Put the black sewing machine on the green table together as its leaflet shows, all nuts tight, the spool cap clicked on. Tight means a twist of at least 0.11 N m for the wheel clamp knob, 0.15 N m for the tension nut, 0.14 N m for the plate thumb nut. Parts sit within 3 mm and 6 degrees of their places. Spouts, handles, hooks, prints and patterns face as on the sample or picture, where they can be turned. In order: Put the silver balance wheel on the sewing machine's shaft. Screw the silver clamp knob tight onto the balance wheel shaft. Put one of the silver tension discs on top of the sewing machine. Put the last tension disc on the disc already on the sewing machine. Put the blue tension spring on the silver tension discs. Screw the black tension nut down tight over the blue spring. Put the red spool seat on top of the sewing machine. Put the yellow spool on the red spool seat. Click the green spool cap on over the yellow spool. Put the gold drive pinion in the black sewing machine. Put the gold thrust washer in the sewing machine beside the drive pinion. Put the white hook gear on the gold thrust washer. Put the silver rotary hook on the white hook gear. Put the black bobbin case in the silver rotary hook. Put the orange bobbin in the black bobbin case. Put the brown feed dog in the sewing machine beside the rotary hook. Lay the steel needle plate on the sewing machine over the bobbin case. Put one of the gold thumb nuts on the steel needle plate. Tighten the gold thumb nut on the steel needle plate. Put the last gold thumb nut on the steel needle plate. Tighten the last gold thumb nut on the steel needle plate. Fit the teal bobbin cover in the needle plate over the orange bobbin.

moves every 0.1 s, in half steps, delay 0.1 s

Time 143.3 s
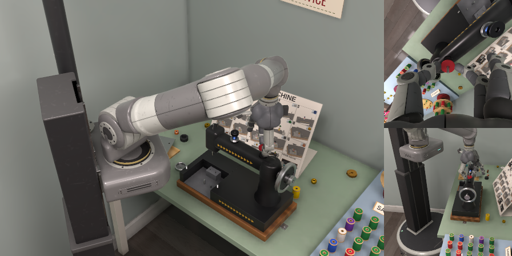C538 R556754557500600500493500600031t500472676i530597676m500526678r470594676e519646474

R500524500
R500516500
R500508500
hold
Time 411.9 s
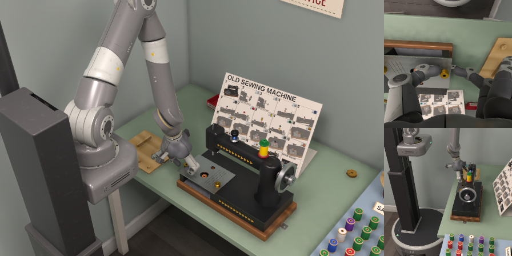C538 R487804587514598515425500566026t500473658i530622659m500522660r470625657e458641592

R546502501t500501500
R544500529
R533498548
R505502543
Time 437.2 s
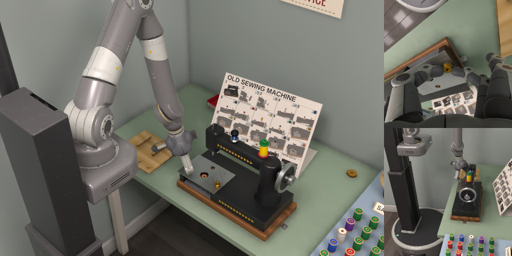C538 R492804590520598505477500597015t500479657i530595676m500517660r470595676e456640593

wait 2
Rt500512494m500481489
Rt500504498m500493497
Rt500499500m500501500
Rt500498500m500502500
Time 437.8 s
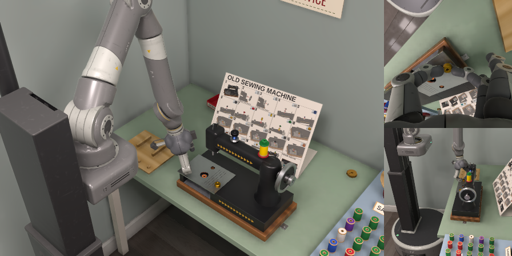C538 R492804590520598502487500599015t500479657i530595676m500517660r470595676e455640593

Rt500497500m500503500
Rt500496500m500503500
Rm500503500
Rt500497500
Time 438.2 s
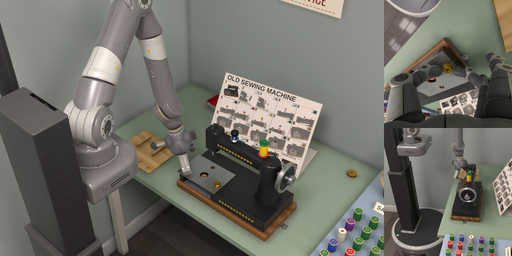C538 R492804590520598502487500599022t500476657i530595676m500521660r470595676e455640593

Rt500499500i500513493m500502500r500513493
Ri500520489r500517491
Rt500501500i500520488r500519488
Rt500501501i500516489r500516489
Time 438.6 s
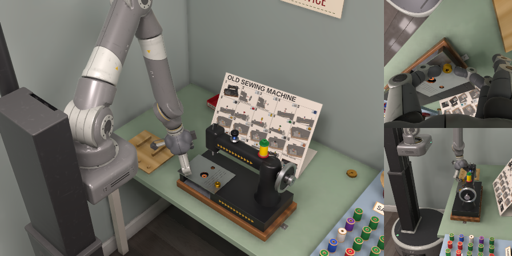C538 R492804590520598502487500599026t500474657i530610668m500523660r470608669e455640593

Ri500510492r500513490
Ri500507494
Rr500504496
hold
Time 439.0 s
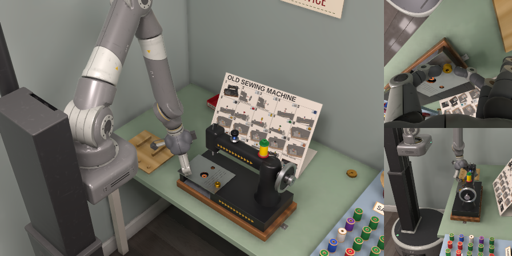C538 R492804590520598502487500599026t500474658i530623658m500523660r470623658e455640593

hold
hold
R500502498
hold
hold
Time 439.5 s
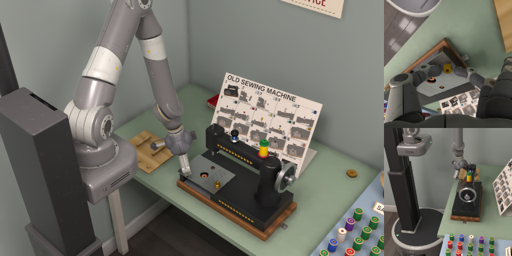C538 R492804589520598502487500599026t500474658i530624658m500523660r470624657e455641593

R500500500
hold
R500488500t500492500m500508500
R500470500t500491500m500509500
R493462505500492500500
R482468511500480500500
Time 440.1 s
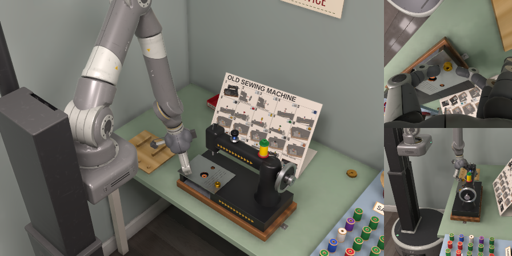C538 R492801589520598502486500599036t500469658i530624658m500529660r470624657e455638591

R471478520498470500500
R463486529498466498500
R458492534500464498500
R456498536500464498500
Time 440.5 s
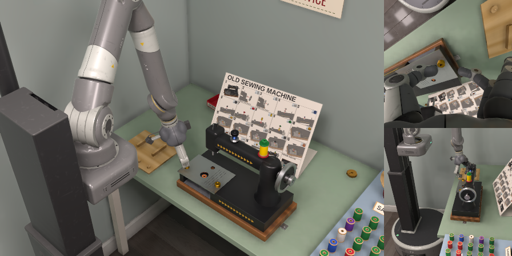C538 R486796594520598506466501594043t500466658i530624658m500532660r470624657e448632588

R456504536500464498500
R454508535500464498500
R454510535502464498500
R454512535502464498500
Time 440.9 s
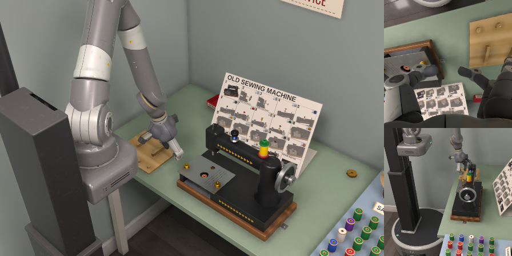C538 R476796602519597512441502581043t500466658i530624658m500532660r470624657e438633592

R454512533502464498500
R454512533504464499500
R454514533504464501500
R454514533504464501500
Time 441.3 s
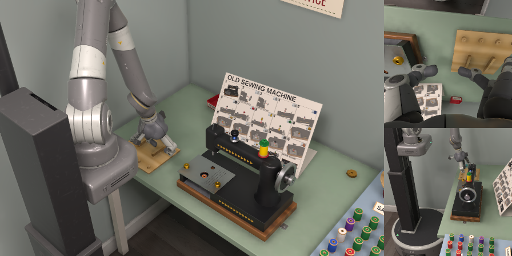C538 R465799610516597519421501561043t500466658i530624658m500532660r470624657e428637596

R454514535504464499500
R454514535504464499500e459520514
R454512535502464500500e466518511
R456512534502464500500e474516508
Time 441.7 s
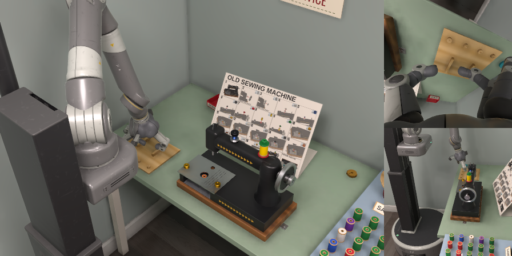C538 R455802618510596525407501537043t500466658i530624658m500532660r470624657e420641599

R456514536504464501500
R454514533504464501500
R454514535504464501500
R454512535504464501500
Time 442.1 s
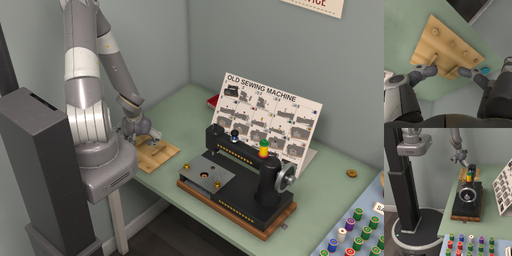C538 R444805626503596528400500509043t500466658i530624658m500532660r470624657e414645601

R454512535504464503500
R454514533504464503500
R456514536504464503500
R454512535504464503500
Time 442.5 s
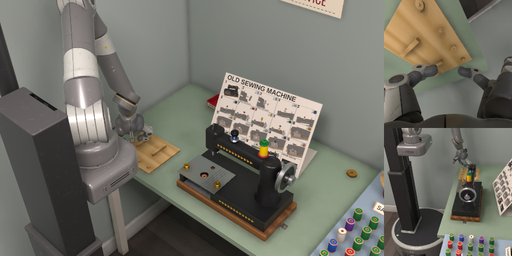C538 R434809634494595530402500481043t500466658i530624658m500532660r470624657e412648603

R454512535502464502500
R456514536502464502500e493518509
R458514536504466503500e490522511
R456514534504466503500
